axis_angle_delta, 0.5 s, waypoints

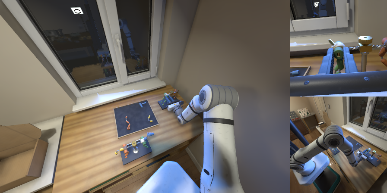R 473 533 935, 28 96 1, 96 -28 1, 18. Base. Head 52 47. Camera -27 213 1547, 42 53 -73, 78 -62 0

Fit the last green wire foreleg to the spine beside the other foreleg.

position: 0.0 0.0 0.0; rotation: 0.47 -0.25 0.85 0.4; gripper: 2.9
base: 0.0 0.0 0.0
head: -0.1 0.0
